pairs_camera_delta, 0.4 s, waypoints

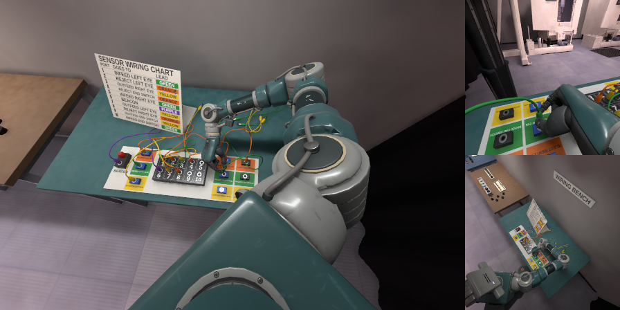R -42 56 647, 45 72 53, -62 68 -39, 2, tips 14 34 124, 16 59 126, 6 45 62, -10 43 56, -22 42 51. Base. Head -44 64. Camera 695, 0 -44 -90

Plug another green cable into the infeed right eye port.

position x=+1 y=+6 z=+11 rotation rx=-0.3 ry=+0.0 rz=-0.3 grip=-2 thumb thumb_x=+2 thumb_y=+13 thumb_z=-4 index index_x=+2 index_y=-13 index_z=-4 middle middle_x=+0 middle_y=+0 middle_z=+0 ring ring_x=+0 ring_y=+0 ring_z=+0 little little_x=+1 little_y=+0 little_z=+0 | base forward=+0 left=+0 turn_left=+0.0 | head pan=+0.1 tilt=+0.0
